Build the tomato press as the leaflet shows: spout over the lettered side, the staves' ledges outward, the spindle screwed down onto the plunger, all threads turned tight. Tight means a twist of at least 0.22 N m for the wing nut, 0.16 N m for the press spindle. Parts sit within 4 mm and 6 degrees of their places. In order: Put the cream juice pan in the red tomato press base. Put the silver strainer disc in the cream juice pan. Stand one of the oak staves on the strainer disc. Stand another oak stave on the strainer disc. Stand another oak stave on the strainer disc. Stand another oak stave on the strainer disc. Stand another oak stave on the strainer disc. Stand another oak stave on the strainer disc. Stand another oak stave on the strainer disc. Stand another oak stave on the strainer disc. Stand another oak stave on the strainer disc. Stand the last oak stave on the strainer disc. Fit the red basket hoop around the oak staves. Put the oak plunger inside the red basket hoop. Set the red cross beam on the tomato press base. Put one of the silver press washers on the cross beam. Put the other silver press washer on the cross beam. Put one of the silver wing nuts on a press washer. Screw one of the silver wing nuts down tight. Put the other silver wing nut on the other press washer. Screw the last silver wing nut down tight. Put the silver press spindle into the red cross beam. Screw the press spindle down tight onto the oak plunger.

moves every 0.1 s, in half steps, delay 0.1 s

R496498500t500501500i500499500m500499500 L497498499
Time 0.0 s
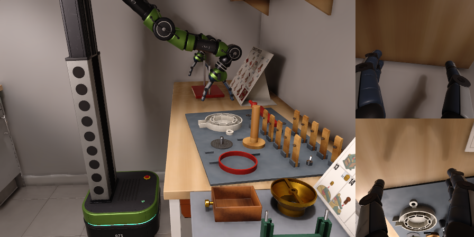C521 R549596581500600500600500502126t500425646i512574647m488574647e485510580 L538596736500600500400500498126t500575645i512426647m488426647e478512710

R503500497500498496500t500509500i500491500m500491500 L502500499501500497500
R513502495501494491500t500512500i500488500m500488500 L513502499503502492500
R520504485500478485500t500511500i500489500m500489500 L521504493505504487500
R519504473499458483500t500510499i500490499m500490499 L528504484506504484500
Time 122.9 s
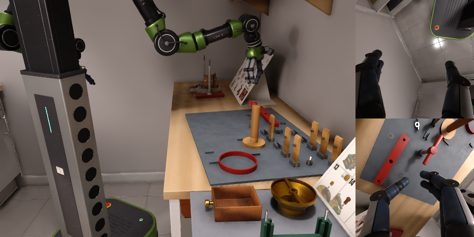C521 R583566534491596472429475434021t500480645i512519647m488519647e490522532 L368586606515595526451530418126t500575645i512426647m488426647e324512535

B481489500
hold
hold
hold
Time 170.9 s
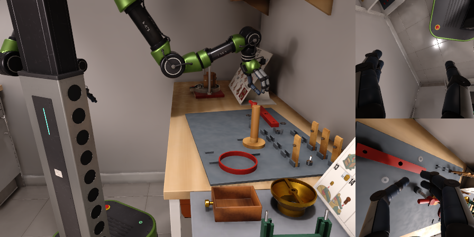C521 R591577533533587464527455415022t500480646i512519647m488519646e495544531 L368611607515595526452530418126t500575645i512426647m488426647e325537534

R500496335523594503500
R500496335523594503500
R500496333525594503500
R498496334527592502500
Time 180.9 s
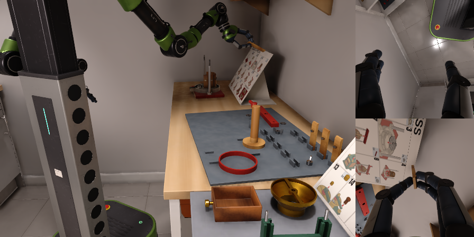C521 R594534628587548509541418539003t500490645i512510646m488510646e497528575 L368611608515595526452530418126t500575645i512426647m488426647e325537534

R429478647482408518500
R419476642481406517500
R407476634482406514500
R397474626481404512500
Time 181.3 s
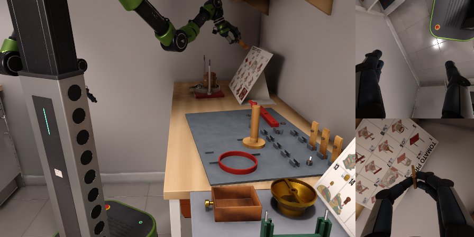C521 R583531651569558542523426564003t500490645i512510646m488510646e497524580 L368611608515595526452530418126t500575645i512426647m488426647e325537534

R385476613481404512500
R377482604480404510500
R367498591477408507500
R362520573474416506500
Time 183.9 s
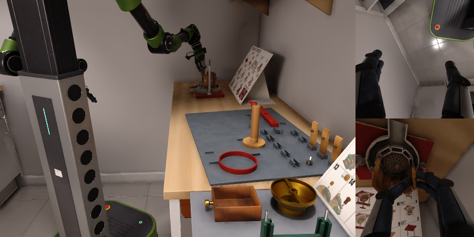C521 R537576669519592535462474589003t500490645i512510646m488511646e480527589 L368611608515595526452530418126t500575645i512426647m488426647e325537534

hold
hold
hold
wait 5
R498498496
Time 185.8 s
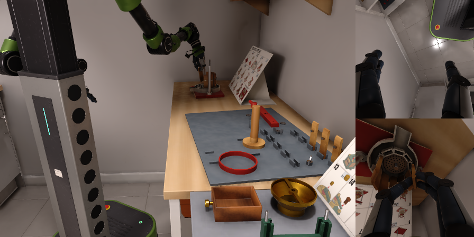C521 R533574669508594532440479577003t500490645i512510646m488510646e479528588 L367611608515595526452530418126t500575645i512426647m488426647e325537534

R498492490476410506500
R500492489476408506500
R501494491476406506500
R499492492476406504500
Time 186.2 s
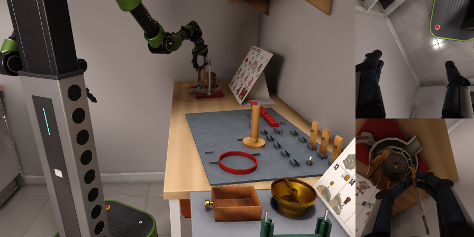C521 R533573667490598518409484537003t500490645i512510646m488510646e481527588 L368611608515595526452530418126t500575645i512426647m488426647e325537534

R497492493477406503500
R494492492476406504500
R496494491476406506500
R498494490478408505500
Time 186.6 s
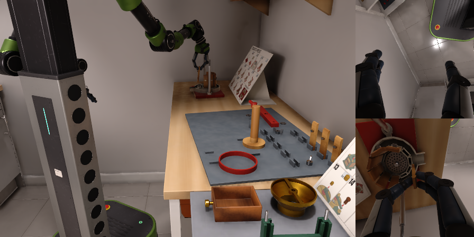C521 R532572666484599498402484492003t500490645i512510646m488510646e483525590 L368611608515595526452530418126t500575645i512426647m488426647e325537534

R500498489478414505500
R506508484482428503500
R511516480487446501500
R514522477494468500500
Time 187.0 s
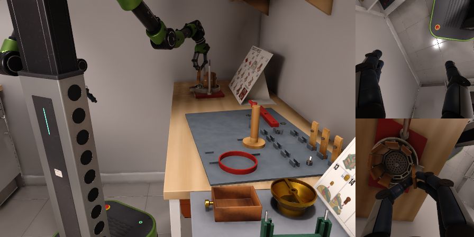C521 R533573664487597478417477449003t500490645i512510646m488510646e484522591 L368611608515595526452530418126t500575645i512426647m488426647e325537534

R514520477
R509514485
R505506491500498500500
hold
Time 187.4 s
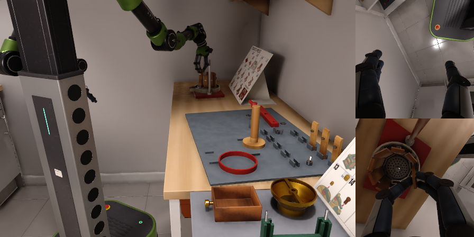C521 R535576661489596475423476441003t500490645i512510646m488510646e484524589 L368611607515595526452530418126t500575645i512426647m488426647e325537534

hold
hold
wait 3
R500502496496500500500
R504506494493500499500
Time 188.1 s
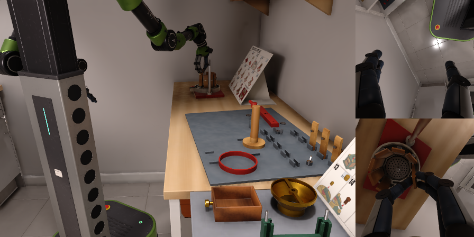C521 R535576660489596475423476441003t500490645i512510646m488510646e484524589 L368611608515595526452530418126t500575645i512426647m488426647e325537534

R505508496
R501506497
R500504500
R500502500
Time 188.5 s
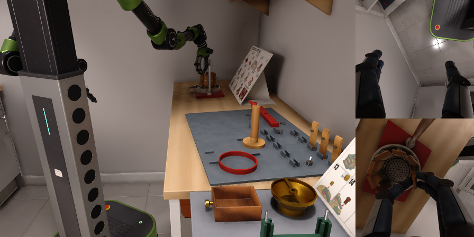C521 R536578660490595472423474442003t500490645i512510646m488510646e485523590 L368611608515595526452530418126t500575645i512426647m488426647e325537534

R502502499
R502502499
R502502499
R500502500
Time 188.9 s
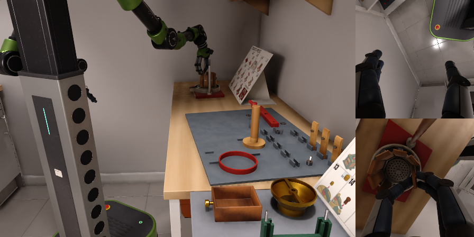C521 R536579660490595472423474442003t500490645i512510646m488510646e485522591 L368611608515595526452530418126t500575645i512426647m488426647e325537534

R499502503
R497500503
R494500502
R493500499
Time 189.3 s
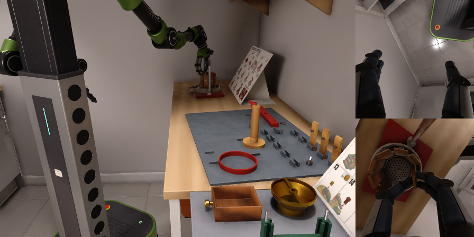C521 R536579661490595472423474442003t500490645i512510646m488510646e485522591 L368611608515595526452530418126t500575645i512426647m488426647e325537534

R491502493503500501500
R490502487503500503500
R495502487504500505500i500492497m500491496
hold
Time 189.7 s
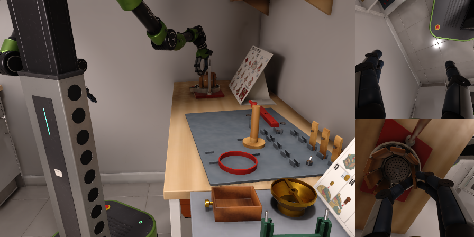C521 R535580660489596473423474441003t500490645i512510646m488510646e484524589 L368611608515595526452530418126t500575645i512426647m488426647e325537534

hold
hold
R497502488507502506500
R497508477513504510500
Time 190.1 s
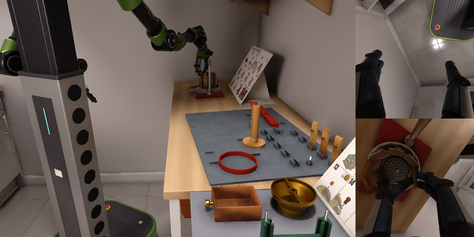C521 R535580659487596475424474441003t500490645i512510646m488510646e485525589 L368611608515595526452530418126t500575645i512426647m488426647e325537534

R497512471514504512500
R498514475511504511500
R498514486
R499512492
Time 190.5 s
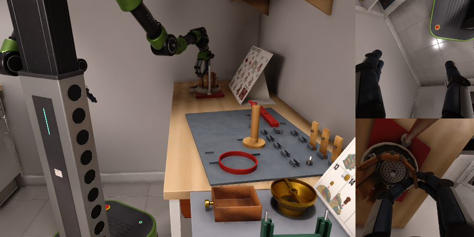C521 R535582656481596482424474441003t500490645i512510647m488511646e485530583 L368611607515595526452530418126t500575645i512426647m488426647e325537534

R498508496
hold
hold
hold
Rt500504499i500495498m500495498
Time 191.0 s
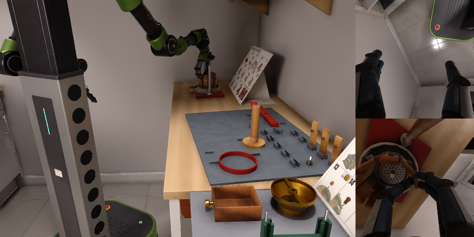C521 R535583656480596482424473441003t500490645i512510647m488511646e485530583 L368611608515595526452530418126t500575645i512426647m488426647e325537534

Rt500501500i500499500m500499500
Rt500498500i500502500m500501500
Rt500497500i500503500m500502500
Rt500496500i500504500m500504500
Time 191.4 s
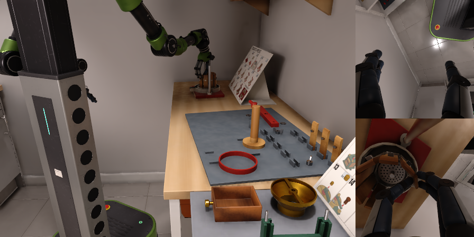C521 R534584655480596482424473441007t500488645i512512647m488513647e485530583 L368611608515595526452530418126t500575645i512426647m488426647e325537534

R500498500502500499500t500493500i500507500m500507500
Rt500493500m500505500
hold
hold
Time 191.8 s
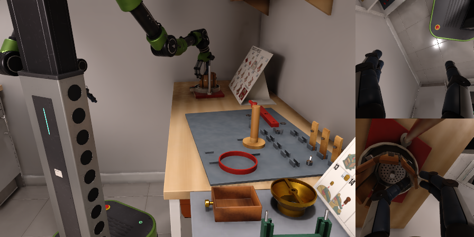C521 R535584656481596482424474441021t500481645i512519647m488518647e485530583 L368611608515595526452530418126t500575645i512426647m488426647e325537534

Rm500501500
R499492498
R499482498
R499470498
R501460497
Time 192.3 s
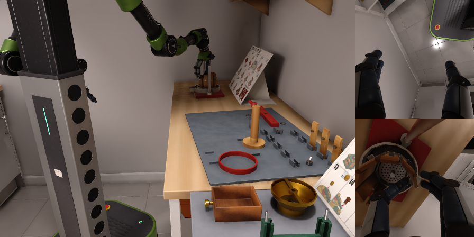C521 R535581656481596482424474441022t500480645i512519647m488519647e485530583 L368611608515595526452530418126t500575645i512426647m488426647e325537534

R516460498500502500500
R545464499501506497500
R582466494503512497500
R620464487504518494500
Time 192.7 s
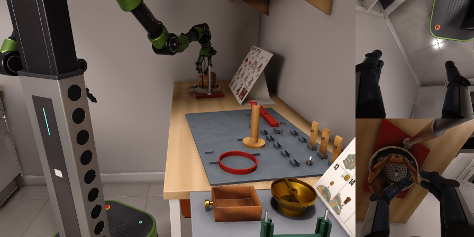C521 R541575655481597484422475443022t500480645i512519647m488519647e489526584 L367611608515595526452530418126t500575645i512426647m488426647e325537534

R644458466506522493500
R648454440505524491500
R637452412507526491500
R617452392507524491500
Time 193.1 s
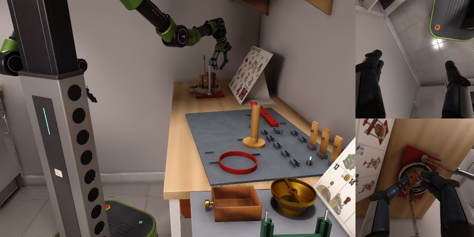C521 R563569649482598488415479452022t500480645i512519647m488519647e498519584 L368611608515595526452530418126t500575645i512426647m488426647e325537534

R591460392505522491500
R562470411503516492500
R535480440500510496500
R515490470
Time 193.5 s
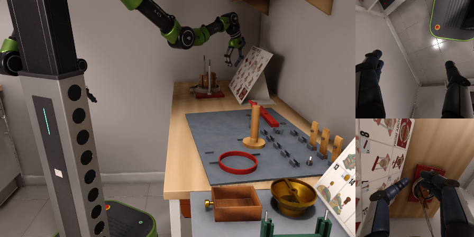C521 R579562631486599494408485463022t500480645i512519647m488519647e505521575 L368611607515595526452530418126t500575645i512426647m488426647e325537534

hold
hold
hold
hold
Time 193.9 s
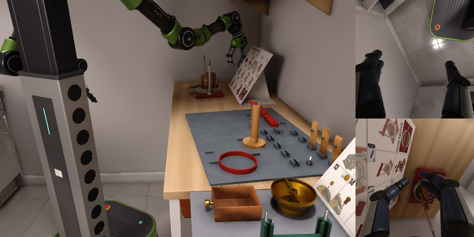C521 R580562630486599493408485464022t500480645i512519647m488519647e506522574 L368611608515595526452530418126t500575645i512426647m488426647e325537534

hold
hold
R496498500
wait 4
B496498500
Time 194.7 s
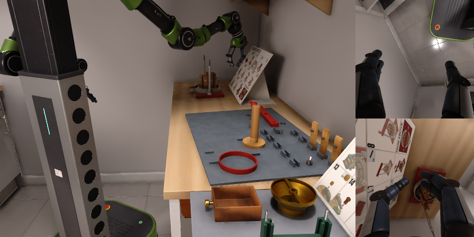C521 R580562630486599493408485464022t500480645i512519647m488519647e506522574 L368611608515595526452530418126t500575645i512426647m488426647e325537534

B490494500
B482489500
B474485500
B467481500
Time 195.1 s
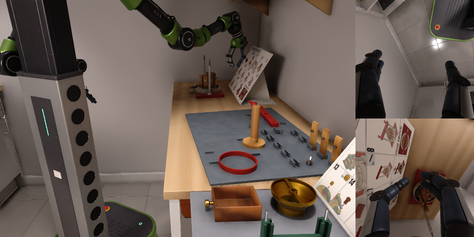C521 R580562627486599493408485464022t500480645i512519647m488519647e505522570 L368612604515596525452529417126t500575645i512426647m488426647e325537530

B461477500
B455474500
B450472500
B446469500
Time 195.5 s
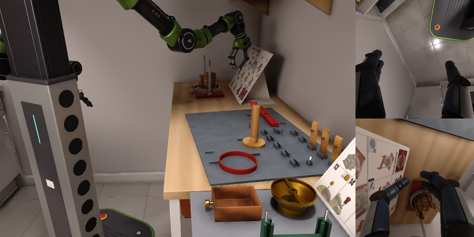C521 R580562604486599493408485464022t500480645i512519647m488519647e505522545 L368611582515595526452530418126t500575645i512426647m488426647e325537505

B443467500
B440465500
B438464500
B437463500
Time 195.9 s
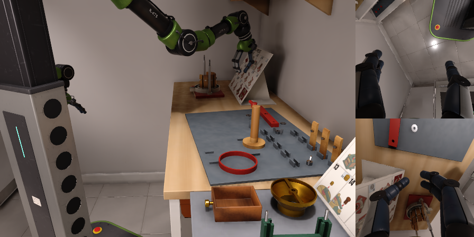C521 R580562576486599493408485464022t500480645i512519647m488519647e505522516 L368611553515595526452530418126t500575645i512426647m488426647e325537476

B437464500
B438465500
B440466500
B444467499
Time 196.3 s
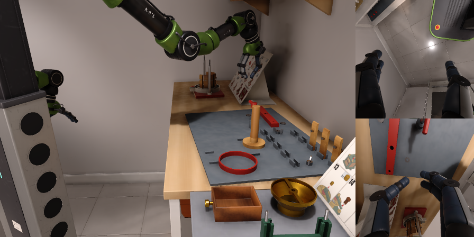C521 R580562549486599493408485463022t500480645i512519647m488519647e505522493 L368611526515595526452530418126t500575645i512426647m488426647e325537453

B448469499
R498498501 B452472500
B458476500
B464480500
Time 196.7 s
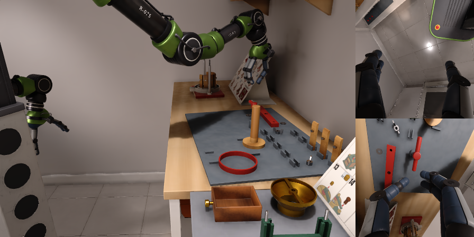C521 R580562522486599493408485464022t500480645i512519647m488519647e506521467 L368611500515595526452530418126t500575645i512426647m488426647e325537427

B471483500
B477487500
B485491500
B493496500
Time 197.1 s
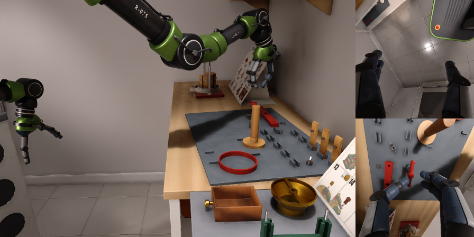C521 R579562507486599493408485464022t500480645i512519647m488519647e505522452 L367611485515595526452530418126t500575645i512426647m488426647e325537412

hold
hold
hold
hold
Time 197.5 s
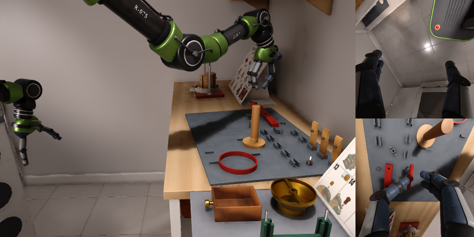C521 R580562506486599493408485464022t500480645i512519647m488519647e505522450 L368611483515595526452530418126t500575645i512426647m488426647e325537410

hold
hold
hold
hold
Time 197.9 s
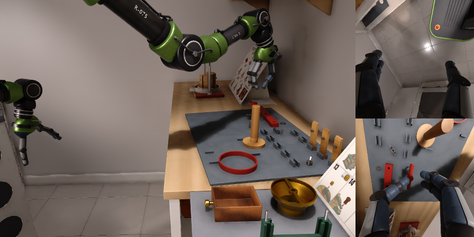C521 R580562505486599493408485464022t500480645i512519647m488519647e505522450 L368611483515595526452530418126t500575645i512426647m488426647e325537410

hold
hold
hold
hold
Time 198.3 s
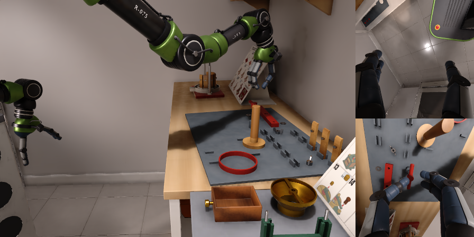C521 R580562506486599493408485464022t500480645i512519647m488519647e505522450 L368611483515595526452530418126t500575645i512426647m488426647e325537410

R507502486500502500500
R521506472501506497500
R544516445502510495500
R563522422503514492500
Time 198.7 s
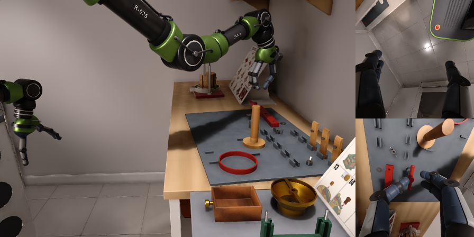C521 R581563504486599493408485465022t500480645i512519647m488519647e506522449 L367611483515595526452530418126t500575645i512426647m488426647e325537410

R578530402503518492500
R586532390503520492500
R590534384503522492500
R590534384502522490500
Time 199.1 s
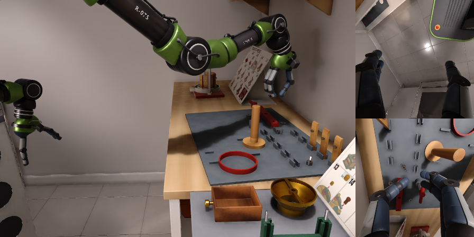C521 R596568487490599497404490475022t500480645i512519647m488519647e511523439 L368611483515595526452530418126t500575645i512426647m488426647e325537410

R586532390502520490500
R577530398502518490500
R560522421503514492500
R541514442502510495500
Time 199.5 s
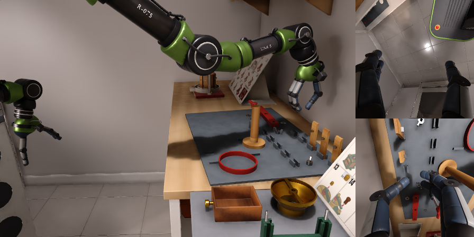C521 R609574470494600499401494485022t500480645i512519647m488519647e516521433 L368611483515595526452530418126t500575645i512426647m488426647e325537410

R522506469500506496500
R507500486
hold
hold
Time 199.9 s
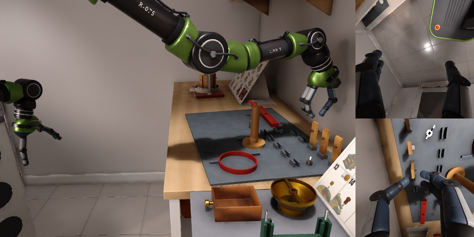C521 R615576463497600500401497490022t500480645i512519647m488519647e518520430 L368611483515595526452530418126t500575645i512426647m488426647e325537410

hold
hold
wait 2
R498506501
R500516500
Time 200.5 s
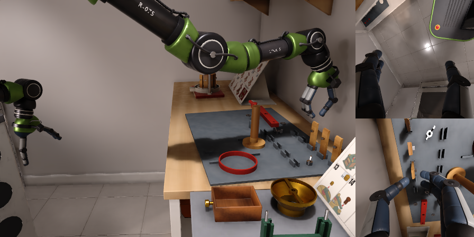C521 R615576463497600500401497490022t500480645i512519647m488519647e518520430 L368611483515595526452530418126t500575645i512426647m488426647e325537410

R501528502
R500538500
R500540500
R499538498500500500500
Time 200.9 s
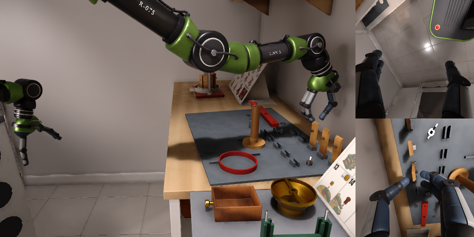C521 R616582463497600500401497490022t500480645i512519647m488519647e519518431 L368611483515595526452530418126t500575645i512426647m488426647e325537410

R499526498
R497516499
R497508499
R496502500
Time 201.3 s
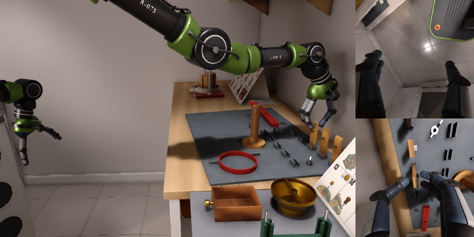C521 R616586463496600500401496490022t500480645i512519647m488519647e520517431 L368611483515595526452530418126t500575645i512426647m488426647e325537410

hold
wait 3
Rt500504501i500494500m500495500
hold
Rt500504500i500494500m500495500
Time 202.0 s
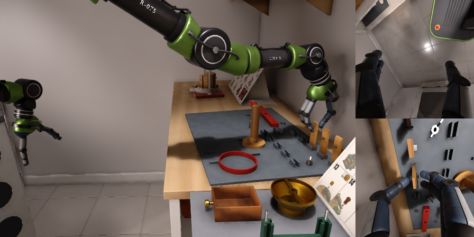C521 R616587463497600500401497490021t500481645i512519647m488518647e520517431 L368611483515595526452530418126t500575645i512426647m488426647e325537410

Rt500506500i500494500m500495500
Rt500506500i500494500m500495500
Rt500505500i500494500m500495500
Rt500506500i500493500m500495500
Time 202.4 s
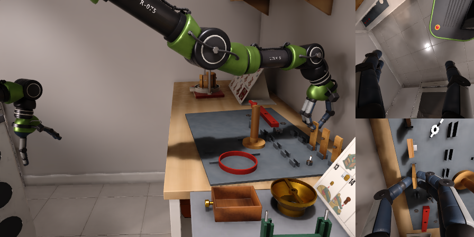C521 R616587463497600500401497490006t500488646i512510647m488512647e520517431 L368611483515595526452530418126t500575645i512426647m488426647e325537410

Rt500503498i500497498m500498499
Rt500507497i500495497m500496498
Rt500511494i500492495m500493496
R497494499t500512495i500491496m500492496
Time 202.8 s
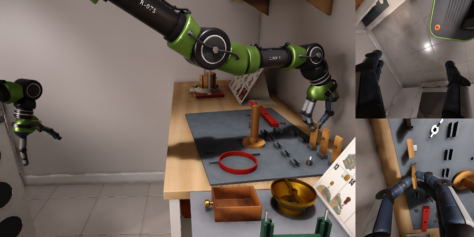C521 R616587463496600500401496490004t500489646i512509647m488510647e520517431 L368611483515595526452530418126t500575645i512426647m488426647e325537410

R497486499
R497474503502502499500m500492497
R494460511506506498500
R487450531516516496500
